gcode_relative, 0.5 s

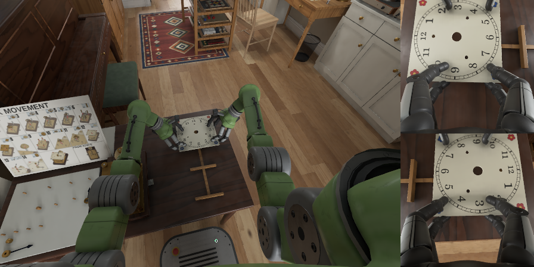R 563 -185 50, 1 52 -86, 100 -2 0, 69, tips 19 -43 147, 18 43 147, -18 43 147, -18 -43 147. L 567 -17 49, -1 -52 -86, -100 2 0, 69, tips 18 43 146, 18 -42 147, -18 -43 147, -18 43 147. Base. Camera 105 -16 747, 55 -12 -82, -21 -98 0

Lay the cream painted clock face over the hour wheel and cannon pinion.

T1 G91 G1 X-5.7 Y-0.8 Z24.6 A0.0 B0.0 C0.0 S70.9
T1 M100 (thumb) -1.0 -0.8 -1.1
T2 G91 G1 X-5.8 Y-0.5 Z25.1 A-0.1 B0.1 C0.1 S71.1
T2 M100 (ring) 0.0 -0.3 -1.4
